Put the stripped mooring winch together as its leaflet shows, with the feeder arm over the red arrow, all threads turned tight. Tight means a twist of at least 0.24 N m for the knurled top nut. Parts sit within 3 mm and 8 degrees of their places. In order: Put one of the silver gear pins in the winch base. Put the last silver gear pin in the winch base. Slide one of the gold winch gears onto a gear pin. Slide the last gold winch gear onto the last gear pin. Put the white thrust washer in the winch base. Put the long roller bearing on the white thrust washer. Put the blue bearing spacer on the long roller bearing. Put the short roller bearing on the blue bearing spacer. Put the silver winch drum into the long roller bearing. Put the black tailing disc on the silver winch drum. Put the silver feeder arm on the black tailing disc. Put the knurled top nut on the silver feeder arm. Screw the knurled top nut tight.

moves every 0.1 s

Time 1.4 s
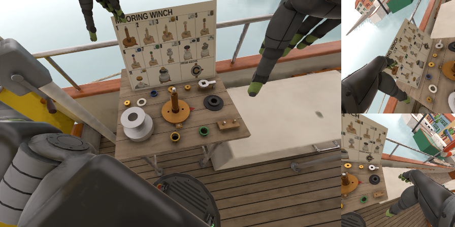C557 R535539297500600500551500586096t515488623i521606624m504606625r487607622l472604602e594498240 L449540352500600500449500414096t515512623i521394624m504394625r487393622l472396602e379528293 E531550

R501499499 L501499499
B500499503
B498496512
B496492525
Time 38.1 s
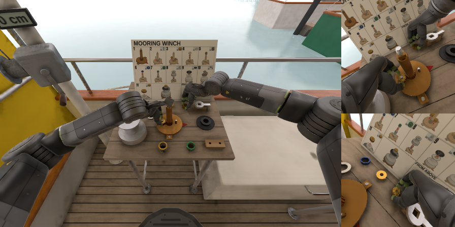C547 R516614369476597491465500594013t515526625i515566626m506543574r490540566l479539560e593558296 L487609339526597500500500400016t515474624i515432626m507455563r490457556l478459551e403586288 E500538

R499488497t502522493i504478492m500500497r500500497l500500497 L479467496m500501506r500503504l500501503e482482497
R495483489500502500500t502524492i504476491l501500497 L472462492500500498500i500497500m500500506r500502507l501502506e475480493
R491481479500504500500t502522492i503479492m500500497r500500497 L466460490500500497500t500502500m499500506e471480488
R487481468500505500500t503522493i503478492m500500497r500500497l501501497 L465461489500500497500m499500505r500500504l500500503
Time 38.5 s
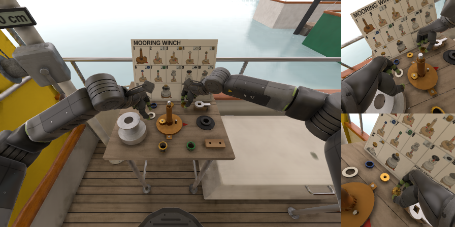C548 R515608365475597492468500595010t514528624i515564625m507543571r490540563l479539557e595555295 L475594337529596500501500400023t515479624i515427626m507456570r490460563l479461557e393578285 E500538

R484481460500506500500t503521493m500500497r500500497 L465460489500500497500m500501504r500500502l500500502
R482483456500507500500i503479493m500500497r500500497l500500498 L468463490500500497500m500500502r500500502l500500502
R483487458499507500500t503520494i501480493m500500497r500500497l500500498 L472468491500500497500m500500502
R485493464499506500500t504519494i502481493m500500497l500500498 L479476493r500500501
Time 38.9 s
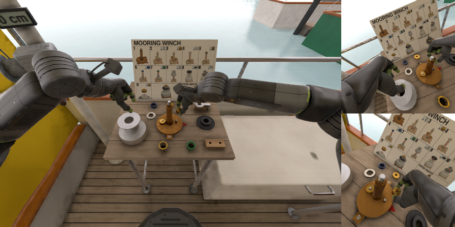C547 R507602346475597495478500598011t514528624i515564625m507544567r491540559l479540553e598550293 L461577333534594501501501400023t515479624i515427626m506457574r490460566l478460559e383571278 E500538

R488499471500505500500t503517495i503482494m500500497r500501498l500501498 L487484496500500499500
R493505483t503516496i503484495m500500497 L495493498
R498508492499501500500t502515496m500501498r499501498l500501499
R500506497i502485495r499501499l500501499
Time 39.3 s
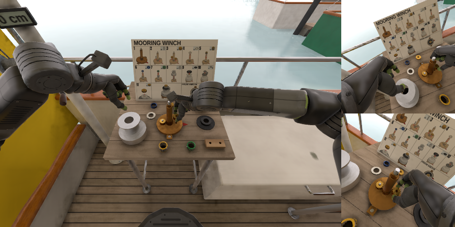C547 R504603340474597496482499598011t515528624i516564625m507544564r490541558l479541552e597551294 L458575332534594501501500400023t515479624i515427626m506457574r490460566l478460559e381569276 E500538

Rt502514496m500501499
Ri502486496r500502499l500501499
hold
hold
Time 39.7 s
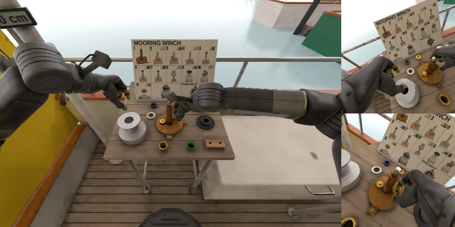C547 R504604340474597495482500598012t515528624i515564625m507545563r490542556l478542551e597551294 L458575332534594501501500400023t515479624i515427626m506457574r490460566l478460559e381569276 E500538

hold
hold
R502499499
hold
R501499499
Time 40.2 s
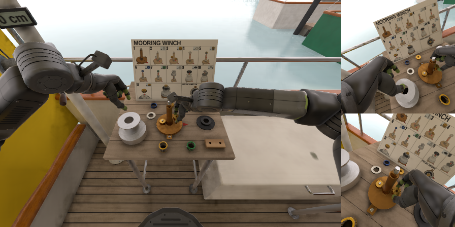C547 R505604340474597495482500598012t515528624i516564625m507545563r490543556l478542551e597551294 L459575332534594501501500400023t515479624i515427626m506457574r490460566l478460559e381569276 E500538

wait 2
Lt501501500i500498500
Lt500508501i499490501
Lt500519502i499479501
Lt500527500i500476499
Lt501524497i501479496
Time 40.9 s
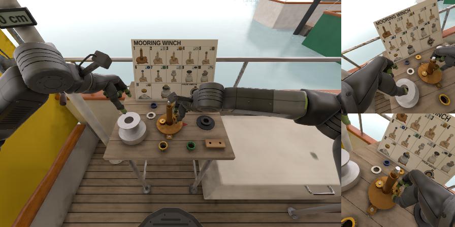C547 R505604340474597495482500598012t515528624i516564625m507545563r490543556l478542551e597551294 L459575332534594501501500400052t515498626i514405627m506456574r490460566l478460559e381569276 E500538

Li501489497
Lt500506498
hold
hold
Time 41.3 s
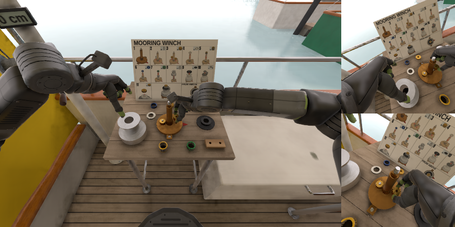C547 R504604340474597495482500598012t515528624i516564625m507545563r490543556l478542551e597551294 L459575332534594501501500400071t515512623i515395624m506456574r490460566l478460559e381569276 E500538

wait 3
L500498499t500494502i500502501
R501500499 Lt500487502i500507502
R501502499 Lt500485500i500511501
R501502499 L501498499t500489498i500512501
